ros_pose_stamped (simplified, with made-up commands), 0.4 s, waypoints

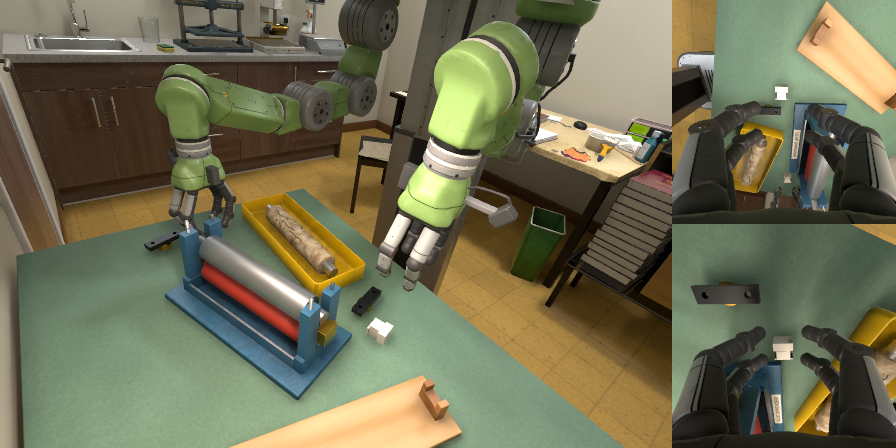R 587 -214 913, 0 9 -100, -100 -1 0, 39, tips 18 -28 147, 18 28 146, -18 28 146, -18 -28 147. L 561 200 1032, 0 -8 -100, 100 1 0, 51, tips 18 34 146, 18 -34 146, -18 -34 146, -18 34 146. Base. Camera 955 312 1336, -72 -43 -54, -57 81 11
right_pose: {position: {x: 0.5866, y: -0.2143, z: 0.9132}, orientation: {x: -0.710, y: 0.703, z: 0.031, w: 0.032}}
right_gripper: {position: 0.0394}
right_thumb: {thumb_x: 0.0184, thumb_y: -0.0276, thumb_z: 0.1465}
right_index: {index_x: 0.0184, index_y: 0.0278, index_z: 0.1465}
right_middle: {middle_x: -0.0184, middle_y: 0.0278, middle_z: 0.1464}
right_ring: {ring_x: -0.0184, ring_y: -0.0279, ring_z: 0.1465}
left_pose: {position: {x: 0.5608, y: 0.2002, z: 1.0317}, orientation: {x: 0.704, y: 0.709, z: -0.027, w: 0.030}}
left_gripper: {position: 0.0514}
left_thumb: {thumb_x: 0.0182, thumb_y: 0.0336, thumb_z: 0.1461}
left_index: {index_x: 0.0184, index_y: -0.0338, index_z: 0.1463}
left_middle: {middle_x: -0.0184, middle_y: -0.0338, middle_z: 0.1462}
left_ring: {ring_x: -0.0184, ring_y: 0.0342, ring_z: 0.1463}
base: {forward: 0.0000, left: 0.0000, turn_left: 0.000}

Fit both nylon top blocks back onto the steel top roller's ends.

right_pose: {position: {x: 0.5878, y: -0.2143, z: 0.9112}, orientation: {x: -0.708, y: 0.705, z: 0.031, w: 0.031}}
right_thumb: {thumb_x: 0.0184, thumb_y: -0.0278, thumb_z: 0.1466}
right_index: {index_x: 0.0184, index_y: 0.0276, index_z: 0.1465}
right_middle: {middle_x: -0.0184, middle_y: 0.0279, middle_z: 0.1463}
right_ring: {ring_x: -0.0184, ring_y: -0.0284, ring_z: 0.1464}
left_pose: {position: {x: 0.5557, y: 0.2111, z: 0.9106}, orientation: {x: 0.704, y: 0.709, z: -0.030, w: 0.029}}
left_gripper: {position: 0.0515}
left_thumb: {thumb_x: 0.0182, thumb_y: 0.0337, thumb_z: 0.1461}
left_index: {index_x: 0.0184, index_y: -0.0343, index_z: 0.1464}
left_middle: {middle_x: -0.0184, middle_y: -0.0342, middle_z: 0.1462}
left_ring: {ring_x: -0.0184, ring_y: 0.0344, ring_z: 0.1464}
base: {forward: 0.0000, left: 0.0001, turn_left: 0.000}
